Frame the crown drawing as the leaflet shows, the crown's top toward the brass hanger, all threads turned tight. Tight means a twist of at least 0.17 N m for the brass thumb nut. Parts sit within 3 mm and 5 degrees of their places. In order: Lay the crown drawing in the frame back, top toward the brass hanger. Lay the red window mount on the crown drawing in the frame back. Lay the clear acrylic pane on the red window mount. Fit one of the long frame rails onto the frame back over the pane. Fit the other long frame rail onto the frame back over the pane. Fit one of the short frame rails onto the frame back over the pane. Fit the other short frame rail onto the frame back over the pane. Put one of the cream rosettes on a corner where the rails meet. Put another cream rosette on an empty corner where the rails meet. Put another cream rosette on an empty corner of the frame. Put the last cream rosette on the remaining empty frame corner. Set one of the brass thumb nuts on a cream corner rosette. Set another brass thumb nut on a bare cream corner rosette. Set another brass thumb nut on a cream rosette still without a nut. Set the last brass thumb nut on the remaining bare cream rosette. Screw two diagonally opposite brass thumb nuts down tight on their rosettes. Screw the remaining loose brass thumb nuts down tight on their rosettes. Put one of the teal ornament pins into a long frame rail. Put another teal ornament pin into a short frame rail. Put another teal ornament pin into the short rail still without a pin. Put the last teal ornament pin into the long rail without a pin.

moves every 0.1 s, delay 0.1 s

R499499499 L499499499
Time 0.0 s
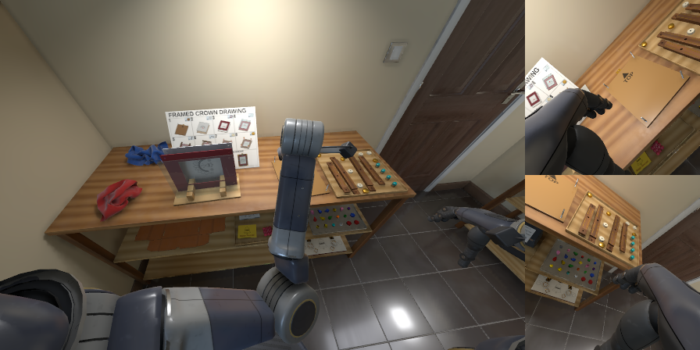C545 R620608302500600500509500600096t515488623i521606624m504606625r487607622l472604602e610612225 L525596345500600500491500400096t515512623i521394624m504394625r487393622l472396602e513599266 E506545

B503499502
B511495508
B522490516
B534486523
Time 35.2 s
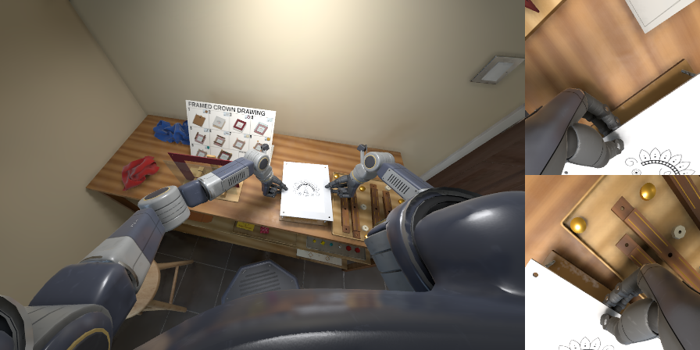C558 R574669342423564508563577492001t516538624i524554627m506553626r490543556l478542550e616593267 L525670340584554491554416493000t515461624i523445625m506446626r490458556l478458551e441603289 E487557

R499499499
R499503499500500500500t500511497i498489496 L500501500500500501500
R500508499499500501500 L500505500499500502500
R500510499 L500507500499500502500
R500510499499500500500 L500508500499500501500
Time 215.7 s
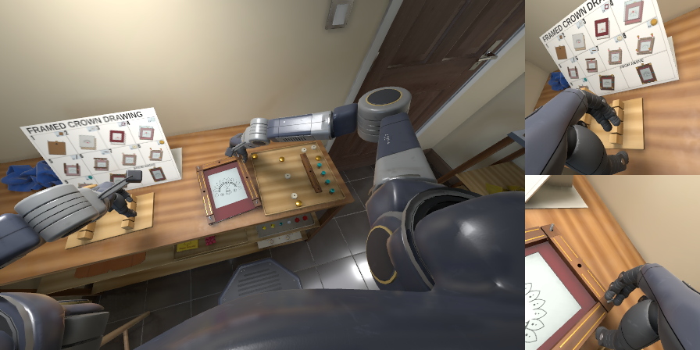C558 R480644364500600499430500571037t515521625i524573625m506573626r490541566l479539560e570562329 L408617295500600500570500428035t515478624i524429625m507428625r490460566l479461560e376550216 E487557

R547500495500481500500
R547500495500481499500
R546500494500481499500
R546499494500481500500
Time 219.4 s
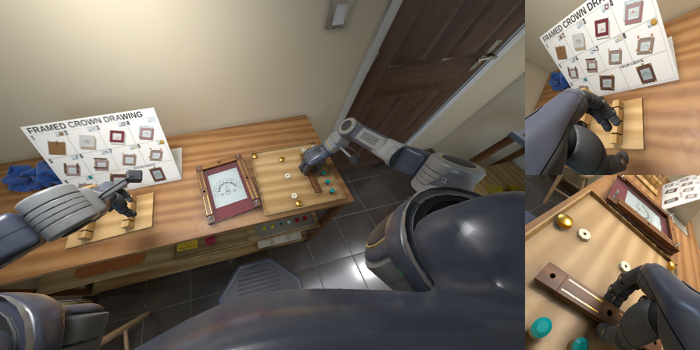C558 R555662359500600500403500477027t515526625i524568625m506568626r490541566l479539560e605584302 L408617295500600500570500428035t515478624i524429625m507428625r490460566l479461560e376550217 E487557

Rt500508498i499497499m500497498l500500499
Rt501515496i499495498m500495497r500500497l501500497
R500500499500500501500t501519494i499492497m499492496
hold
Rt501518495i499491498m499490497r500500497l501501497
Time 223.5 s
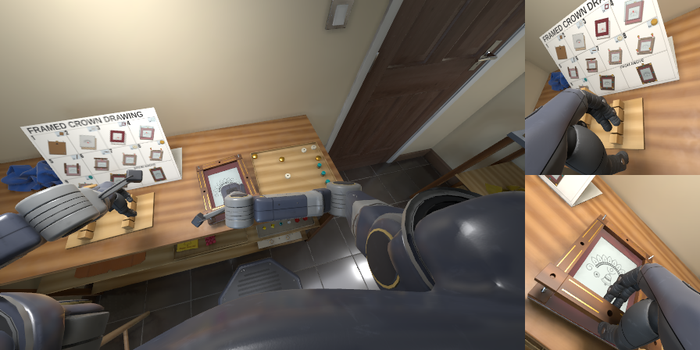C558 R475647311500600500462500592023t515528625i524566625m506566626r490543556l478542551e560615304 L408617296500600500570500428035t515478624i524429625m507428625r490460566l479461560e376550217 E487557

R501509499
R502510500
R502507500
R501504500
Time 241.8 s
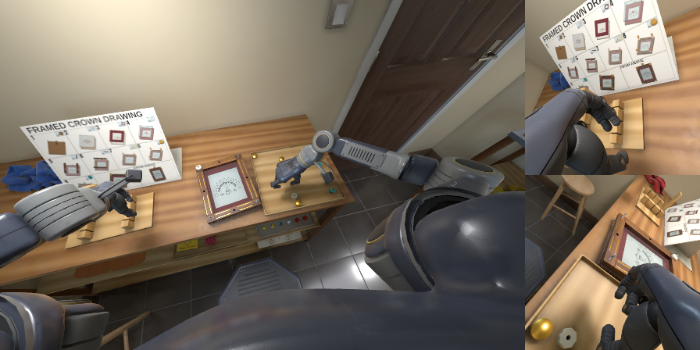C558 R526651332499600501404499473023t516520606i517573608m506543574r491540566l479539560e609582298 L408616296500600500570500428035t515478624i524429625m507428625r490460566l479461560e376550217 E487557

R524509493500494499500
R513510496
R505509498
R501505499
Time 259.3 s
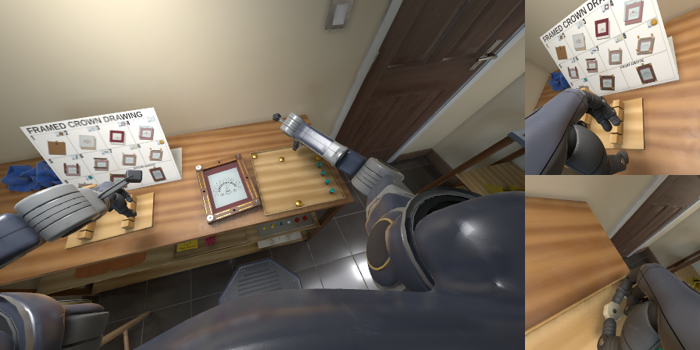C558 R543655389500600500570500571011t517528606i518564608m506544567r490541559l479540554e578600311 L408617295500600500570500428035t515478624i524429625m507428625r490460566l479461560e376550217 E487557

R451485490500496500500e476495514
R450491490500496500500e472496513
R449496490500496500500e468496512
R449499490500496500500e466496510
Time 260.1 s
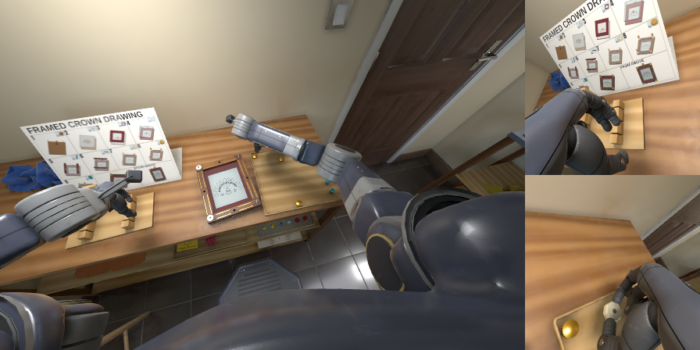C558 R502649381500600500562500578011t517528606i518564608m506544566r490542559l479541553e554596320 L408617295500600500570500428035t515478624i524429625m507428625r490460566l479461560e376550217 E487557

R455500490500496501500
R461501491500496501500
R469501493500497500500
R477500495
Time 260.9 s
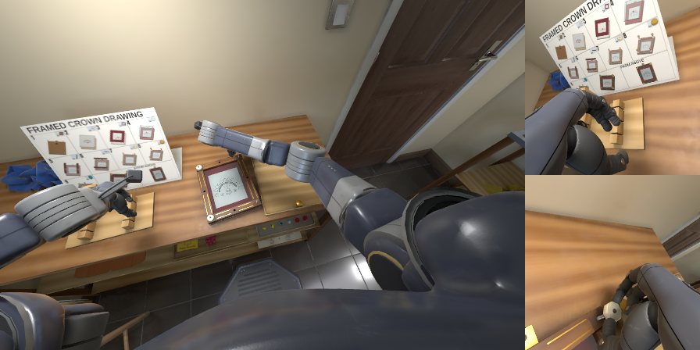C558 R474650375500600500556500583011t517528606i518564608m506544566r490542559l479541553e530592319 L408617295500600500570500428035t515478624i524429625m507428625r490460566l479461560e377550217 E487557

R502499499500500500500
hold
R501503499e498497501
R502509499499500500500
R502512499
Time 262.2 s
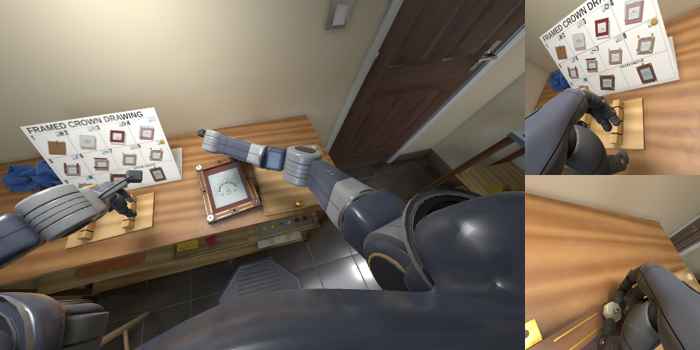C558 R474659375500600499556501583011t517528606i518564608m506544566r490542559l479541553e529594317 L408617295500600500570500428035t515478624i524429625m507428625r490460566l479461560e377550217 E487557

hold
Rt499501500i500498499
Rt501500500i500499500
Rt500498500i500502500
Rt500497500i500503500
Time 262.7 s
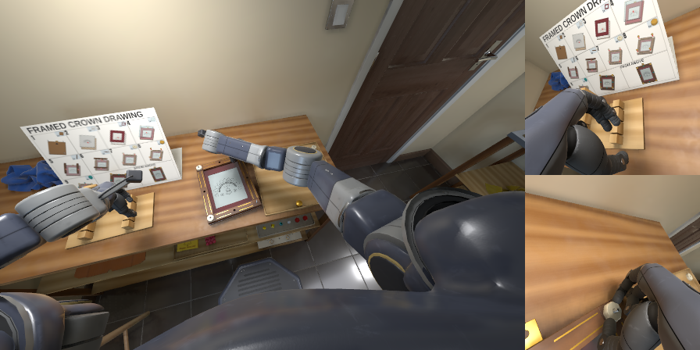C558 R474660375500600499556500583011t517528606i518564608m506544566r490542559l479541553e529594317 L408617295500600500570500428035t515478624i524429625m507428625r490460566l479461560e377550217 E487557

Rt499495500i500504499
Ri499505500m500500502r500500502l500500501
Rm500499505
Rm500500505l500499502
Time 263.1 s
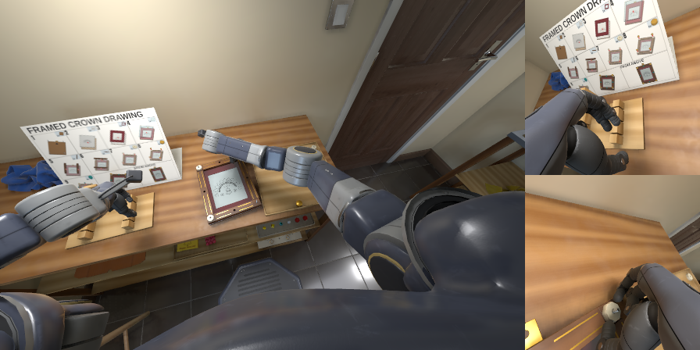C558 R474660375500600499556500583018t517523606i517568607m506544567r490542559l478541553e529594317 L408617295500600500570500428035t515478624i524429625m507428625r490460566l479461560e377550217 E487557

R501497499m500500505r500500502
R501493499m500500503l501498503
R501488500r500500502l501499503
R501484499m500500501r500500502l501499503
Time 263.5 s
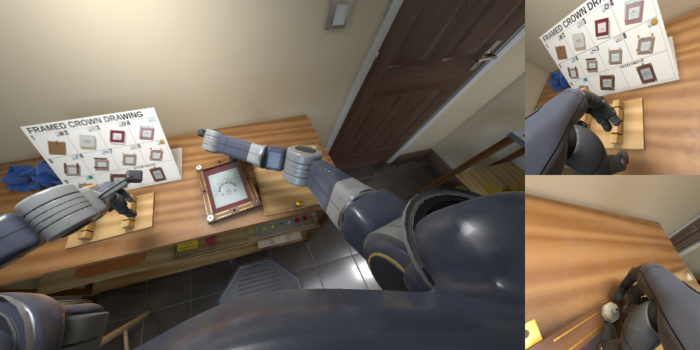C558 R474659375500600499556500583020t517522606i517571608m506544573r490542562l478540556e529594317 L408617295500600500570500428035t515478624i524429625m507428625r490460566l479461560e377550217 E487557

R506485500500498500500i500501500m500500501l500500502
R516490503500496500500r500500502
R530492506500493500500l500500501e535504507
R542491508500489500500r500499501e550505506
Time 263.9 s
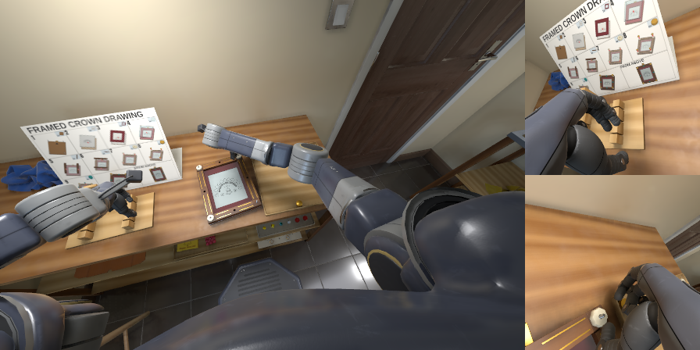C558 R477653376500600500553500585020t517522606i517571608m506544574r490542564l479539559e534594319 L408617295500600500570500428035t515478624i524429625m507428625r490460566l479461560e377550217 E487557

R550491509500487500500r500499501e557507501
R554493510500486500500e558507495
R555495511500486500500r500499501e556505490
R555497511500486500500e553504486
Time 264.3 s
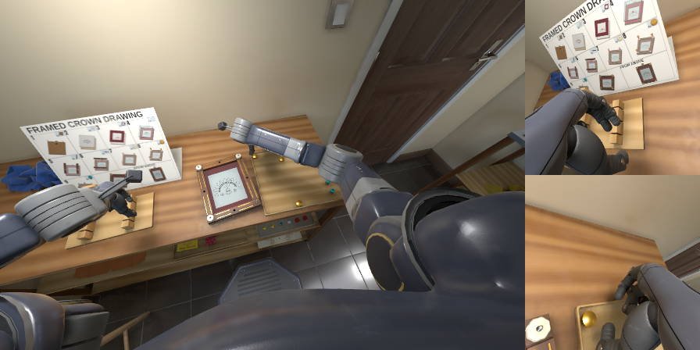C558 R494650380500600500540500592020t517522606i517572608m506544574r490541565l479539559e558596320 L408617295500600500569500428035t515478624i524429625m507428625r490460566l479461560e377550217 E487557

R554499511500486500500e549502483
R555500511500486500500e545500481
R555500511500486500500e541498480
R555500511500486500500e537497479
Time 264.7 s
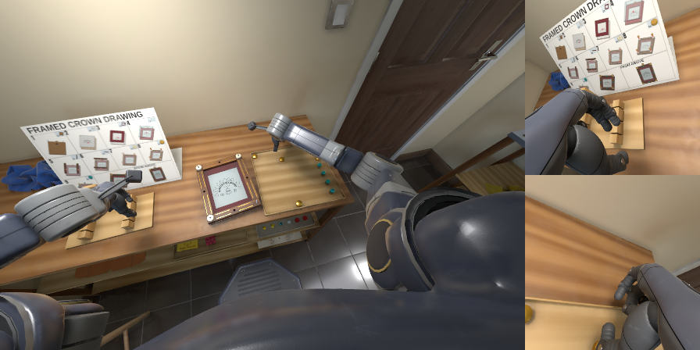C558 R517649385500600500519500598020t517522606i517572608m506544574r490540566l479539559e580597313 L408617295500600500570500428035t515478624i524429625m507428625r490460566l479461560e376550217 E487557

R555500512500486500500e533495480
R554501512500486500500e529493482
R552503511500486500500e523492485
R550505510500487500500e518492488
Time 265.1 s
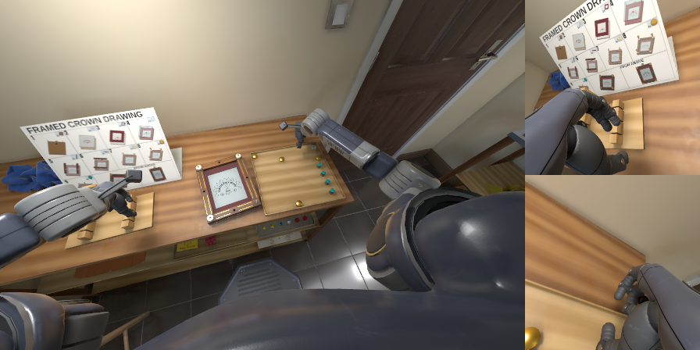C558 R543649392500600500495500600020t517522606i517572608m506544574r490540566l479539559e595595304 L408616295500600500570500428035t515478624i524429625m507428625r490460566l479461560e376550217 E487557

R544506509500489500500e512494492
R534508506500491500500e506498495
R522509504501493500500e501501498
R510510501e498503500
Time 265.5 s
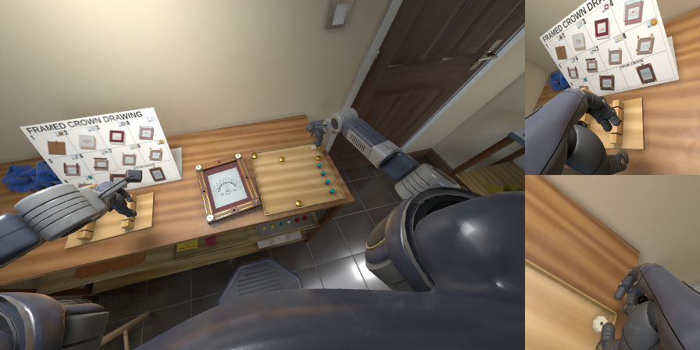C558 R562652396500600500479500598020t517522606i517572608m506544574r490540566l479539559e601593300 L408616295500600500570500428035t515478624i524429625m507428625r490460566l479461560e376550217 E487557

R503508499
hold
hold
hold
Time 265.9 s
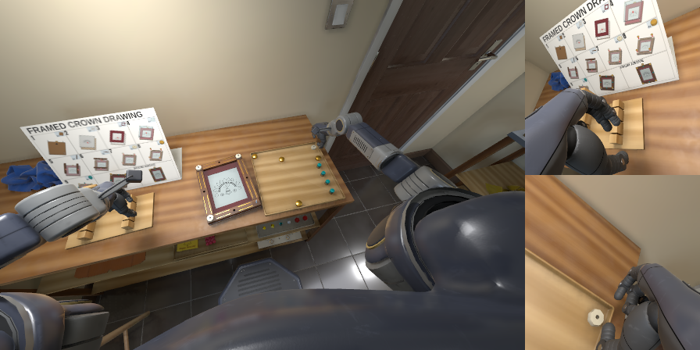C558 R565656397500600500476500597020t517522606i517572608m506544574r490540566l479539559e600594299 L408617295500600500570500428035t515478624i524429625m507428625r490460566l479461560e376550217 E487557

hold
hold
R498499499
hold
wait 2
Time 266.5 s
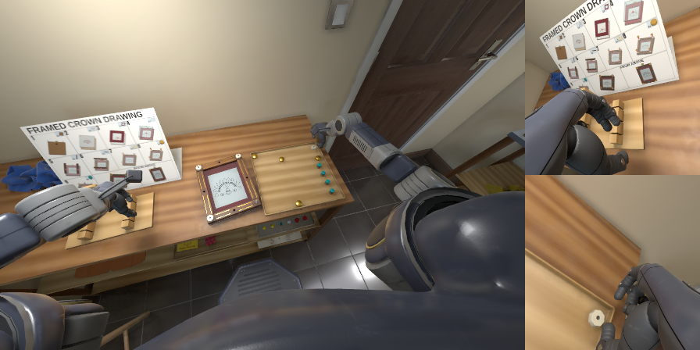C558 R565656397500600500476500597020t517522606i517572608m506544574r490540566l479539559e600594299 L408617295500600500570500428035t515478624i524429625m507428625r490460566l479461560e376550217 E487557

R500501499500497500500t501505500i501495500
R500502499499492500500
R500504499500488500500i500495500
R500505499500485500500t500502500i500495500
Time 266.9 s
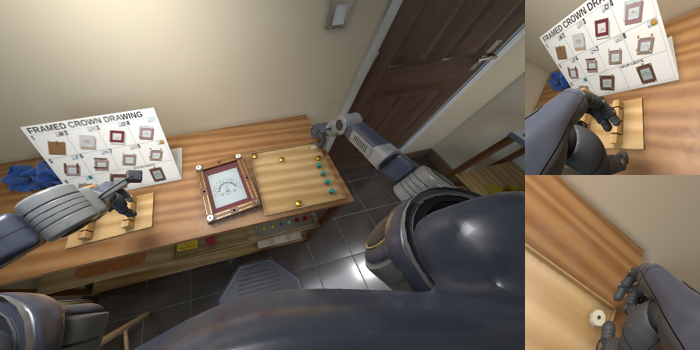C558 R564656397500600500472500596017t517524606i517569608m506544574r490540566l479539559e600594300 L408617295500600500570500428035t515478624i524429625m507428625r490460566l479461560e376550217 E487557

R501506499500483500500i501495500
R501506500500484500500t500501500i501495500
R500505499500486500500t500503500i501495500
R500503499501489500500t500504500i500495500
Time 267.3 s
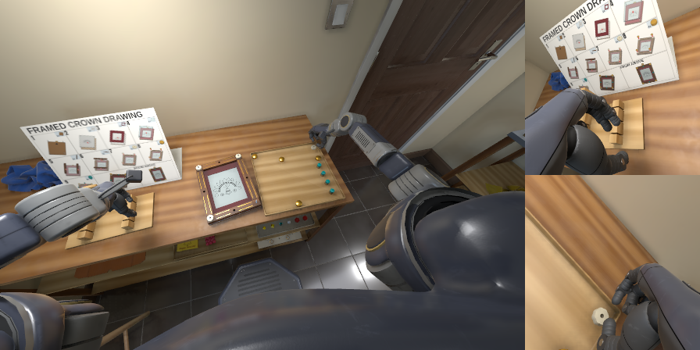C558 R565659397500600500451500587011t517528606i518563608m506544574r490540566l479539559e597595302 L408617295500600500570500428035t515478624i524429625m507428625r490460566l479461560e376550217 E487557

R500502499501493500500t500504500i500495500
R500501499500496500500t500504500i500496500
Rt500503500
R500500499500499500500t500503500
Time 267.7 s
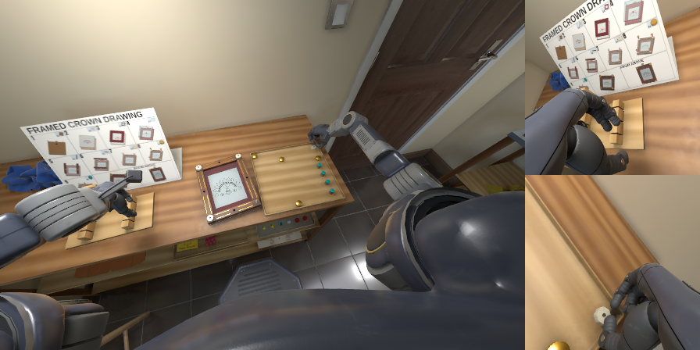C558 R564661397500600500439500579003t517532607i518557608m506544574r490540566l479539559e595596303 L408617295500600500570500428035t515478624i524429625m507428625r490460566l479461560e376550217 E487557

R501505499t500503500
R500511499t500504500
R499511499t500500499i500499499
R498509498t500501499i500497499m500500498r500500498l500501499
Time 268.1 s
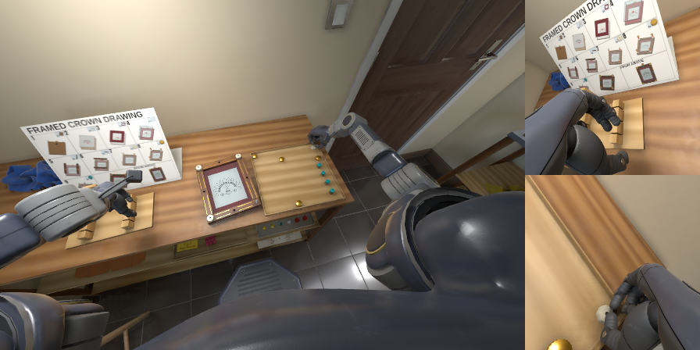C558 R564663397500600500438500579000t517536607i519556608m506544574r490540566l479539559e594596303 L408617295500600500570500428035t515478624i524429625m507428625r490460566l479461560e376550217 E487557

R495504496t500499500i500499500m499500500r499500500l500501500e501500500
R492503493t500501499i500498499m500500499r500500499l500501499
R491501493t500502499m500500498r500501498l500500498
R491501493t500502500i500502501m500500501r500500501l500500501
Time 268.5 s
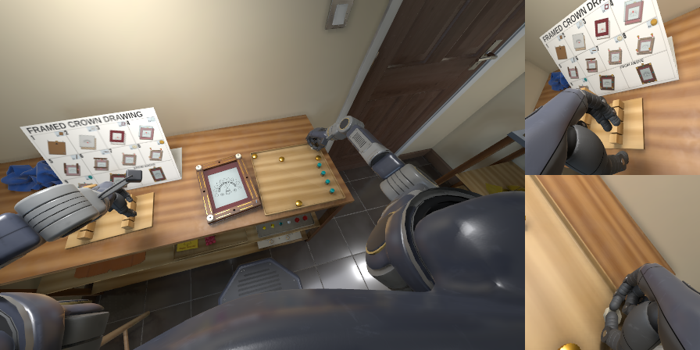C558 R562665396500600500438500579000t517537606i519554607m506543573r490540565l479539559e594597303 L408616295500600500570500428035t515478624i524429625m507428625r490460566l479461560e376550217 E487557

R491500494t500501501
R491498494t500499501
R495491496t500494502i499504501
R499484498t499488501i498512500
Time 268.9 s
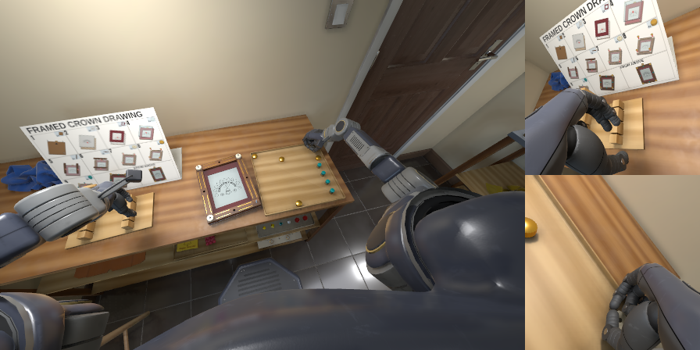C558 R558665393500600500438500579000t517538606i519555608m506543574r490540566l478539560e595598301 L408616295500600500570500428035t515478624i524429625m507428625r490460566l479461560e376550217 E487557

R500477499t499485501i497516500
R500475499t499489499i498514499
R501480499t500492500
R500488499e504492502
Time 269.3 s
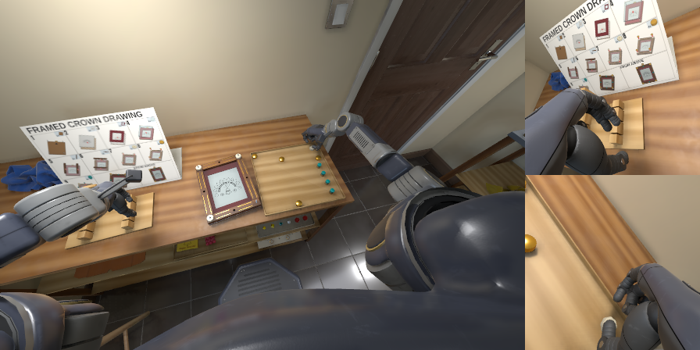C558 R558657393500600500438500579018t516524607i517570608m506543574r490540566l478539560e598595301 L408616295500600500570500428035t515478624i524429625m507428625r490460566l479461560e376550217 E487557

R500493499
hold
hold
hold
R500498499500504500500
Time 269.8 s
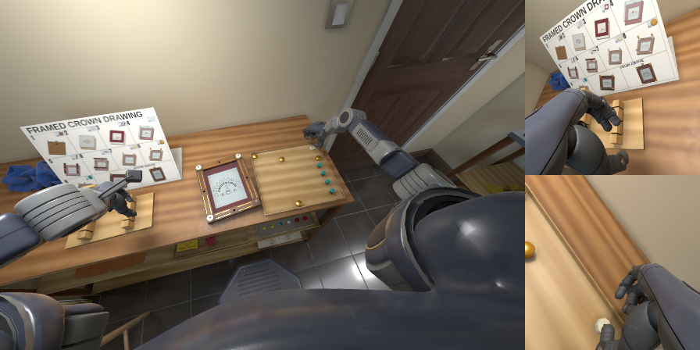C558 R558653393500600500438500579023t517521607i517573607m506543574r490540566l478539560e600593301 L408616295500600500570500428035t515478624i524429625m507428625r490460566l479461560e376550217 E487557

R500496499500508500500
R500493499500512500500
R500491499500515500500
R500491499501516500500
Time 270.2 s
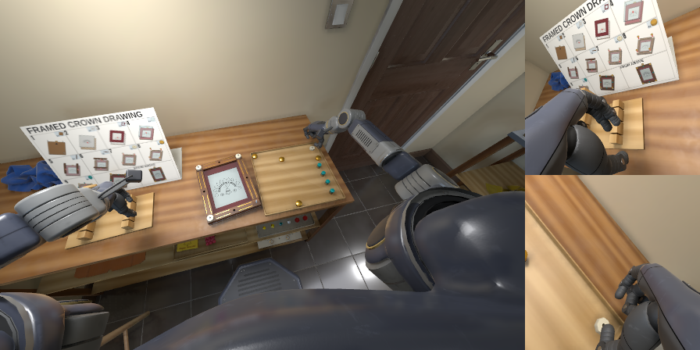C558 R558652393500600500447500585023t517521607i517573607m506543574r490540566l478539560e601593300 L408616295500600500570500428035t515478624i524429625m507428625r490460566l479461560e376550217 E487557

R500491499501515500500
R500494499500514500500e502496501
R500497499500514500500e500497502
R500499499500515500500
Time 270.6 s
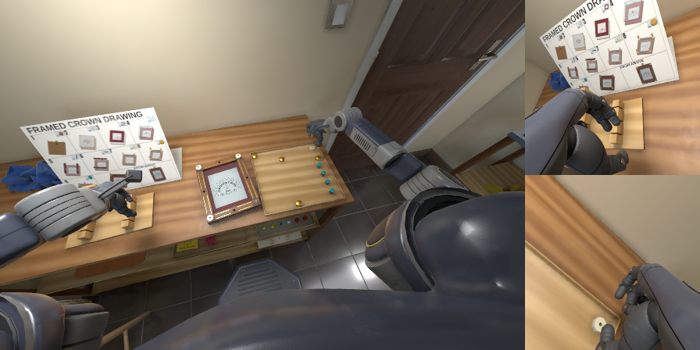C558 R558649393500600500468500595023t517521607i517573607m506543574r490540566l478539560e603591299 L408616295500600500570500428035t515478624i524429625m507428625r490460566l479461560e376550217 E487557

R500500498500518500500
R499500498500519500500
R500499499500519500500
R500499499500519500500
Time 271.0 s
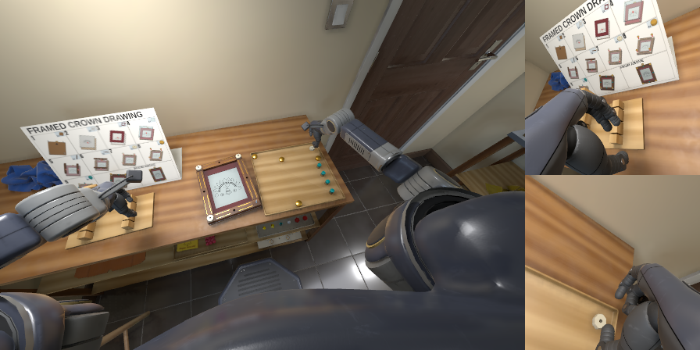C558 R558649393500600500493500600023t517521607i517573607m506543574r490540566l478539560e601593299 L408617295500600500570500428035t515478624i524429625m507428625r490460566l479461560e376550217 E487557

R500499499500519500500e492502508
R500499499500519500500
R500499499500519500500
R500500499500518500500
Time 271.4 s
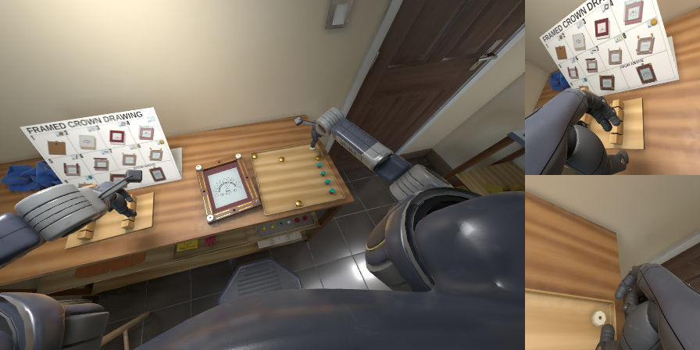C558 R558649393500600500521500598023t517521607i517573607m506543574r490540566l478539560e598595301 L408617295500600500570500428035t515478624i524429625m507428625r490460566l479461560e376550217 E487557

R500500499500517500500
R500501499500516500500
R501503499500515500500e489499510
R501504499500516500500
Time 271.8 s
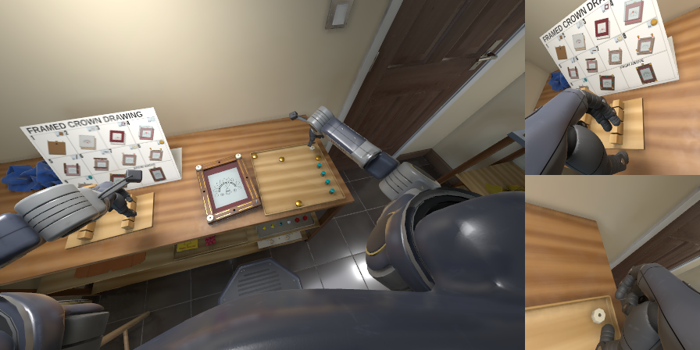C558 R558649393500600500546500589023t517521607i517573607m506543574r490540566l478539560e593596305 L408616295500600500570500428035t515478624i524429625m507428625r490460566l479461560e376550217 E487557

R500504499500517500500
R500505498500515500500
R500504499500511500500
R500504499500508500500
